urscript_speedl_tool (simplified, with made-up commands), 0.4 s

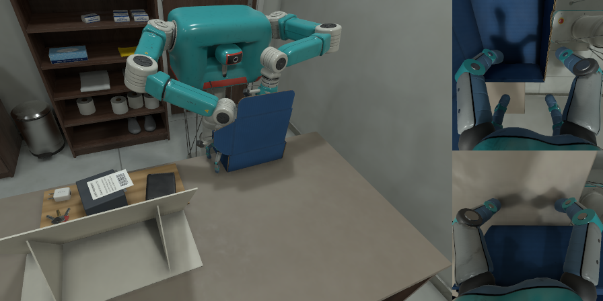R 31 698 753, 3 100 1, 37 -3 93, 97, tips 0 -55 123, 55 0 123, 0 56 123, -55 0 123. L 177 574 886, -1 100 -1, -93 -1 38, 94, tips 0 56 124, 51 0 123, 0 -51 123, -51 0 123. Base. Camera 1531, 4 65 76, 100 -6 0

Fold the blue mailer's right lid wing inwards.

right: speedl(in_tool([0.000, 0.000, 0.000, 0.00, 0.00, 0.00]), a=5)
right: rq_move(89)
right: set_thumb([0.000, 0.000, 0.000])
right: set_index([0.000, 0.000, 0.000])
right: set_middle([0.000, -0.003, -0.002])
right: set_ring([0.000, 0.000, 0.000])
left: speedl(in_tool([0.129, -0.026, 0.134, 0.01, -0.02, 0.00]), a=5)
left: rq_move(61)
left: set_thumb([0.000, -0.012, 0.001])
left: set_index([-0.001, 0.000, 0.000])
left: set_middle([0.000, -0.001, 0.000])
left: set_ring([-0.001, 0.000, 0.000])
set_base([0.000, 0.000, 0.000])
